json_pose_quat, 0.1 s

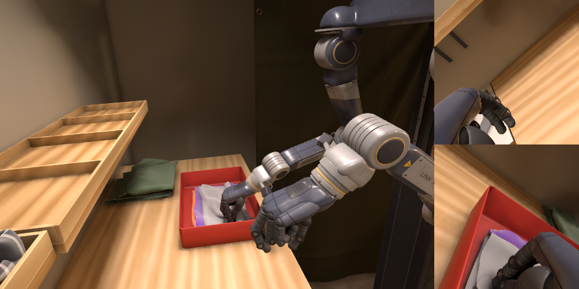R 432 -161 47, 16 -4 -99, 96 -22 17, 0, tips 15 45 125, 24 46 124, 6 52 126, -10 43 56, -22 42 51. L 394 209 252, 11 -1 -99, -99 11 -11, 32, tips 15 -23 124, 24 -70 125, 6 -70 125, -10 -41 66, -21 -39 59. Base. Camera 529 587 596, -8 -93 -35, -99 11 -6
{"right": {"position": [0.432, -0.161, 0.047], "rotation": [0.068, 0.779, 0.621, 0.051], "gripper": 0.000, "thumb": [0.015, 0.045, 0.125], "index": [0.024, 0.046, 0.124], "middle": [0.006, 0.052, 0.126], "ring": [-0.010, 0.043, 0.056], "little": [-0.022, 0.042, 0.051]}, "left": {"position": [0.394, 0.209, 0.252], "rotation": [0.036, -0.666, 0.744, -0.039], "gripper": 0.032, "thumb": [0.015, -0.023, 0.124], "index": [0.024, -0.070, 0.125], "middle": [0.006, -0.070, 0.125], "ring": [-0.010, -0.041, 0.066], "little": [-0.021, -0.039, 0.059]}, "base": [0.000, 0.000, 0.000]}

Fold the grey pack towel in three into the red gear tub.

{"right": {"position": [0.430, -0.161, 0.047], "rotation": [0.063, 0.780, 0.621, 0.049], "thumb": [0.021, 0.088, 0.099], "index": [0.016, 0.028, 0.114], "middle": [0.004, 0.028, 0.111], "ring": [-0.010, 0.044, 0.056], "little": [-0.021, 0.041, 0.052]}, "left": {"position": [0.393, 0.209, 0.252], "gripper": 0.033, "thumb": [0.015, -0.022, 0.124], "ring": [-0.010, -0.041, 0.065]}}
